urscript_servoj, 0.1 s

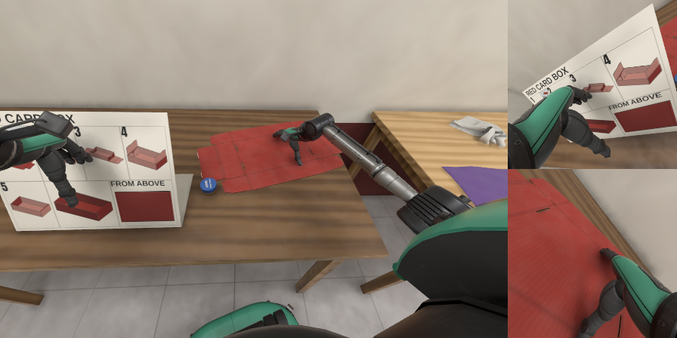R joints 34 45 -26 81 43 -56 9, 594 -359 795, 0 -3 -100, 100 7 0, 96, tips 12 -37 105, 26 139 101, 8 150 106, -17 141 102, -31 125 83. L joints 34 38 -16 127 34 -102 34, 477 214 989, 0 0 -100, -100 0 0, 96, tips 15 12 123, 21 -106 124, 4 -106 125, -13 -107 122, -28 -104 102. Torso joints 255. Base. Head -20 42. Camera 125 -28 1306, 62 -25 -74, -34 -94 4
servoj([0.5917, 0.7875, -0.4542, 1.4195, 0.7540, -0.9777, 0.1585]) # right
rq_move(0) # right
set_thumb([0.012, -0.037, 0.105]) # right
set_index([0.026, 0.139, 0.101]) # right
set_middle([0.008, 0.150, 0.106]) # right
set_ring([-0.017, 0.141, 0.102]) # right
set_little([-0.031, 0.125, 0.083]) # right
servoj([0.5976, 0.6716, -0.2755, 2.2156, 0.5948, -1.7788, 0.5907]) # left
rq_move(0) # left
set_thumb([0.015, 0.012, 0.123]) # left
set_index([0.021, -0.106, 0.124]) # left
set_middle([0.004, -0.106, 0.125]) # left
set_ring([-0.013, -0.107, 0.122]) # left
set_little([-0.028, -0.104, 0.102]) # left
set_torso([0.255])
set_base([0.000, 0.000, 0.0000])
set_head([-0.3493, 0.7337])

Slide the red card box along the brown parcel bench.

servoj([0.5935, 0.7819, -0.4610, 1.3992, 0.7672, -0.9766, 0.1396]) # right
set_thumb([0.015, -0.037, 0.105]) # right
set_index([0.026, 0.140, 0.101]) # right
set_middle([0.013, 0.142, 0.112]) # right
set_little([-0.031, 0.125, 0.084]) # right
servoj([0.6022, 0.6696, -0.2784, 2.2106, 0.5942, -1.7790, 0.5896]) # left
set_base([0.000, 0.000, -0.0001])
